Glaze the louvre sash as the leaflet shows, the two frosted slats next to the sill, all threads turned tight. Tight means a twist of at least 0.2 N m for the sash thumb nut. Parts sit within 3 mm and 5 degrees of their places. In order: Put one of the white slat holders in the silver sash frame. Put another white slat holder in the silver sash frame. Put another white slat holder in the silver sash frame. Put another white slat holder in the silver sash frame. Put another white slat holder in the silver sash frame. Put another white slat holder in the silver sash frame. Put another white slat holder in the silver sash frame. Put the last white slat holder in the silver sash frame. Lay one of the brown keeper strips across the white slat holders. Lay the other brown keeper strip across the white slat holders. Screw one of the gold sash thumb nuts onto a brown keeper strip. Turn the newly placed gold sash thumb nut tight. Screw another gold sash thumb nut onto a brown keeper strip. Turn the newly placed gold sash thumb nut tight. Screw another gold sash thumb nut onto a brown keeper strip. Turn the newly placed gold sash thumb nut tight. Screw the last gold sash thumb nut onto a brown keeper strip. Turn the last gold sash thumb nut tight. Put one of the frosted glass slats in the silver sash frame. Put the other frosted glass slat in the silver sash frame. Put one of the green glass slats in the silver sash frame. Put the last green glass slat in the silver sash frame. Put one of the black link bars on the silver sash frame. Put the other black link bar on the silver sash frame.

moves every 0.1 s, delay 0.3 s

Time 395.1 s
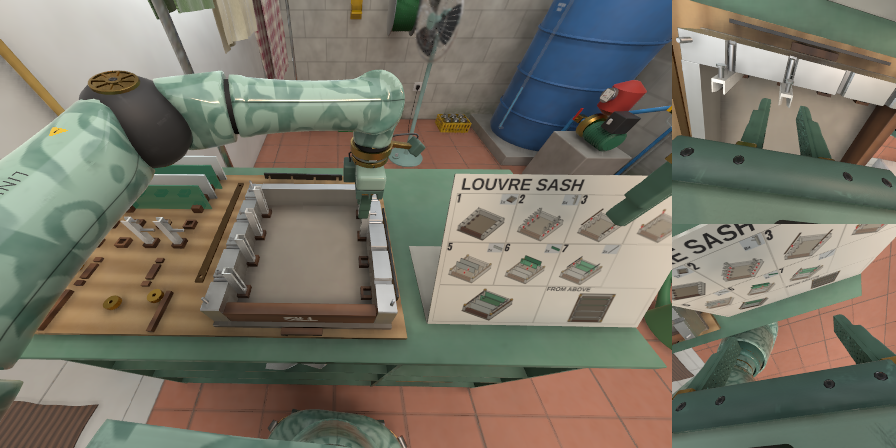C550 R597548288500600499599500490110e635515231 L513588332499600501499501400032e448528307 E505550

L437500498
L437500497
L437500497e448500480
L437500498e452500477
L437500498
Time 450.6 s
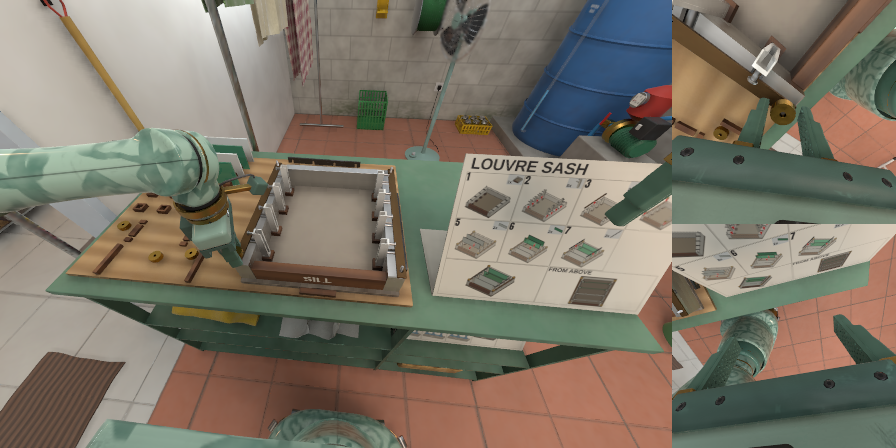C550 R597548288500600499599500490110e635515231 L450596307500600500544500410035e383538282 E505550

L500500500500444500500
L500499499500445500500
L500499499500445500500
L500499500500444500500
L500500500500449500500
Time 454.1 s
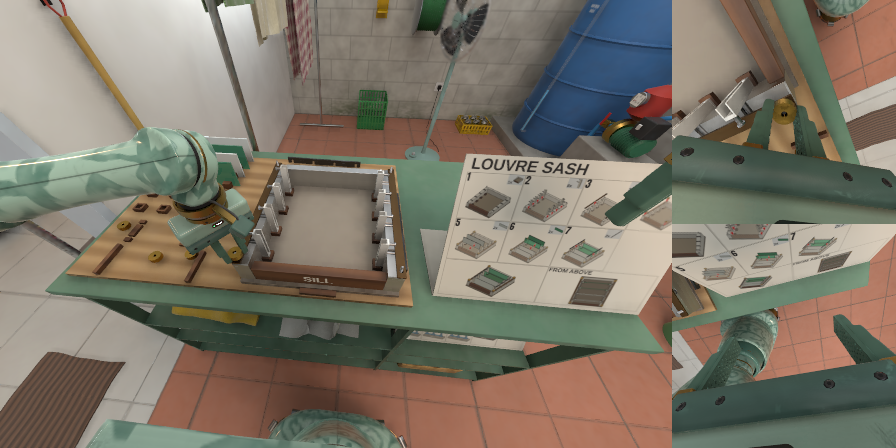C550 R597548288500600499599500490110e635515231 L450596307500600500415500447024e383544281 E505550

L501500498500556499500
L501500498500556500500
L501500498500556500500
L501500498500555499500
L500500498500555499500
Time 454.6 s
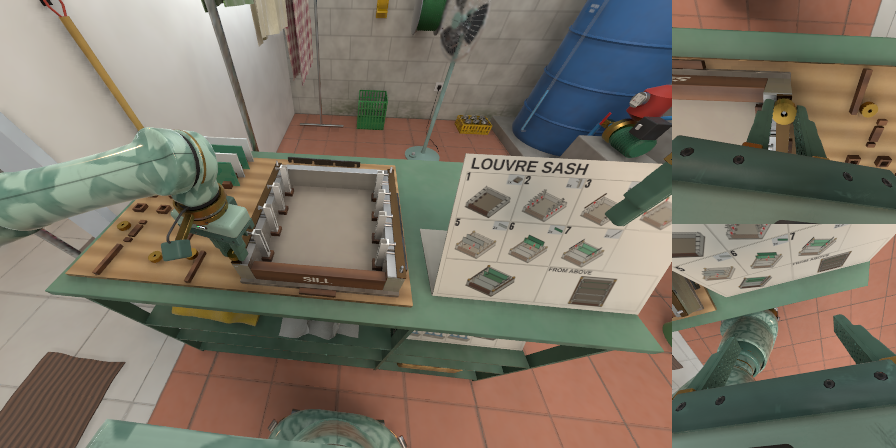C550 R597548288500600499599500490110e635515231 L450596307500600500408499538024e384548281 E505550

L500500498500555500500e503516498
L500500498500550500500
L500500498500530500500
L500500498500510500500
hold
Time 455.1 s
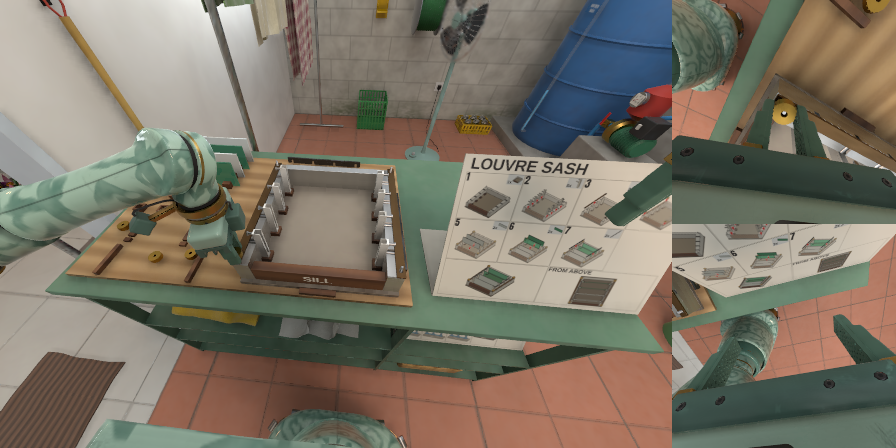C550 R597548288500600499599500490110e635515231 L450596307500600500486500599024e385555281 E505550

hold
L500499499500500500500
hold
hold
hold
L500499499500500500500
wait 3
L500499499500500500511
hold
L500500500500499500500
L500500500500482500500
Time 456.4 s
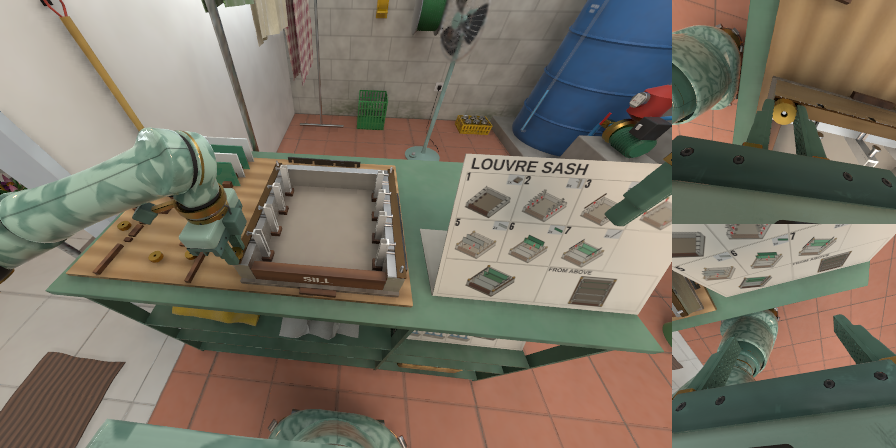C550 R597548289500600499599500490110e635515231 L450596307500600500504500600024e386557281 E505550

L500500499500460500500
L500500498500448500500
L500500499500445500500
L500500500500445500500
L500499500500444500500
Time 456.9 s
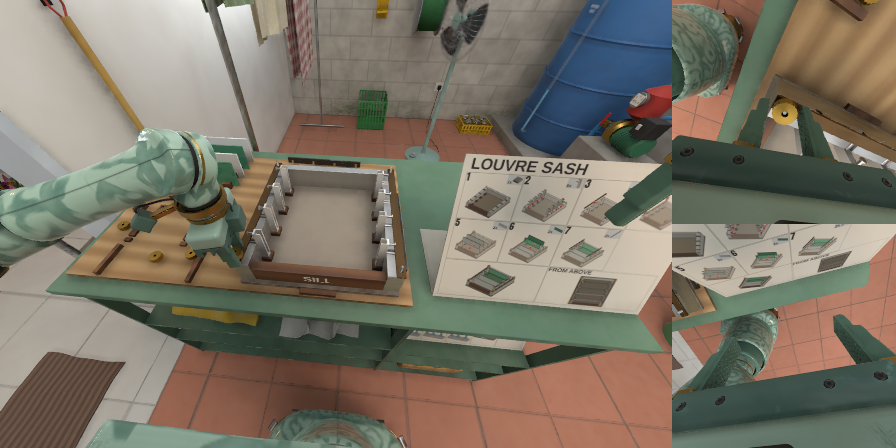C550 R597548289500600499599500490110e635515231 L451596307500600500475500597035e385555281 E505550

L500499499500444499500
L499499499500444499500
L499500500499445500500
L500500500499445500500
L500499500500445500500
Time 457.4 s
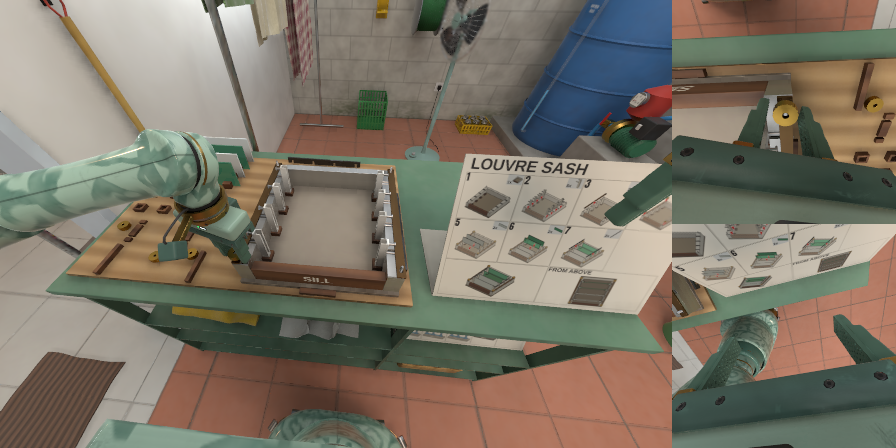C550 R597548289500600499599500490110e635515231 L451596307500600500403500526035e384549281 E505550

L500499499500445501500
L500499499500445500500
L500499500500445500500
L500500499499444500500
L500500499499444500500
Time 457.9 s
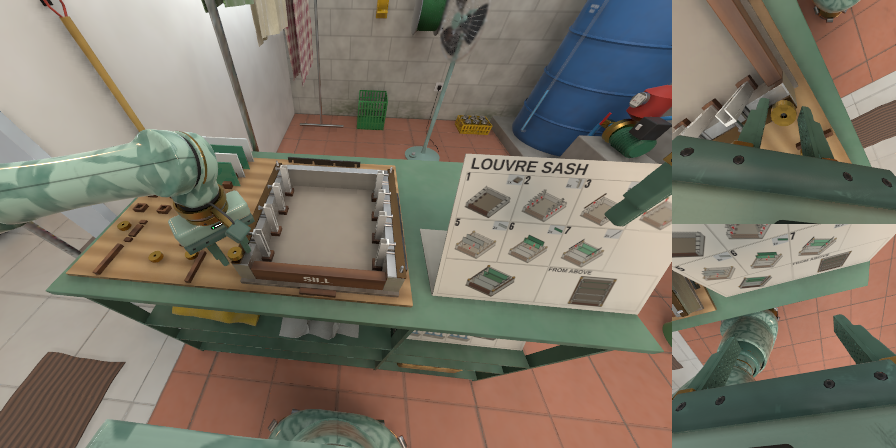C550 R597548289500600499599500490110e635515231 L450597307500600500430500429035e383543282 E505550

L500499500500445500500
L500499500500445500500
L500499500500445500500
L500499500500444500500
L500499499500444500500
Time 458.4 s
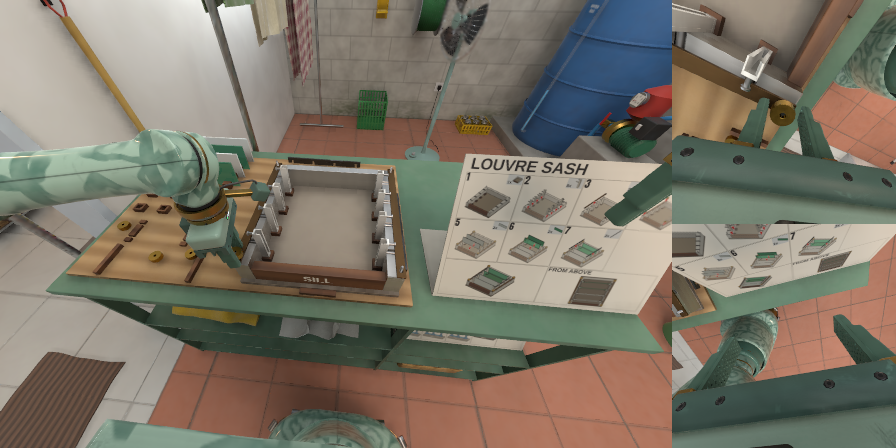C550 R597548289500600499599500490110e635515231 L450597307500600500537500407035e383537282 E505550

L500500499500445500500
L500500499500445500500
L500499500500444500500
L500499500500444499500
L500499500500446499500
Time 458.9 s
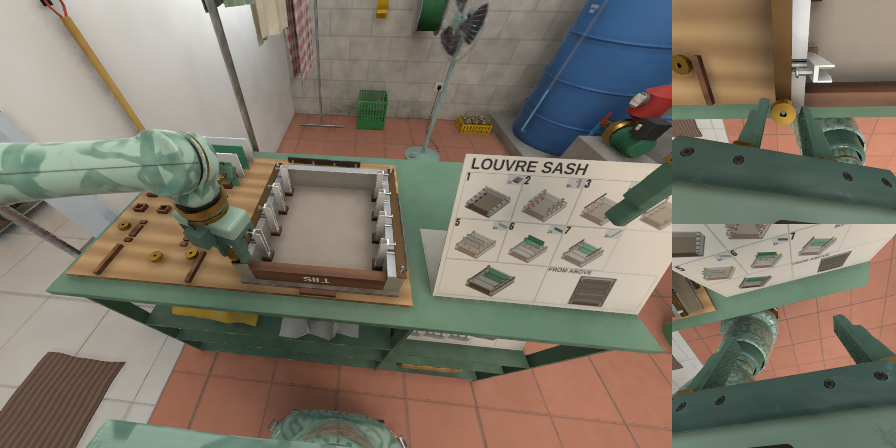C550 R597548289500600499599500490110e635515231 L450597307500600500599500487035e383533282 E505550

L499499499500462500500
L500500499500484500500
hold
hold
L500499500500500500465
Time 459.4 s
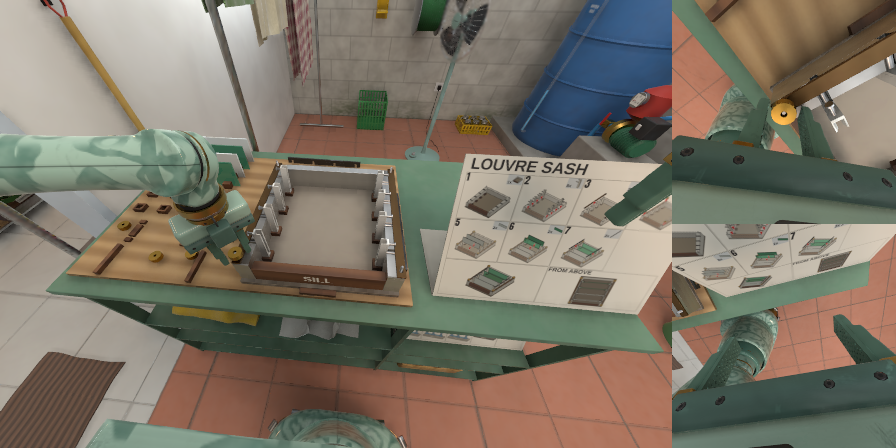C550 R597548289500600499599500490110e635515231 L450596307500600500575500566035e384529282 E505550

hold
hold
hold
L500499500500501500500
L500499500500517500500
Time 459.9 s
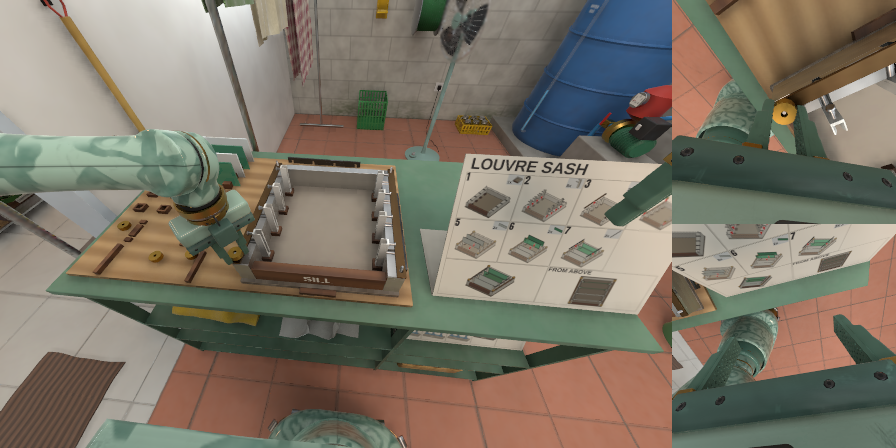C550 R597548289500600499599500490110e635515231 L451597307500600500573500568024e384529282 E505550

L500500500500540500500
L500500500500552500500
L500500500500555500500
L500500500500556500500
L501500500500556500500
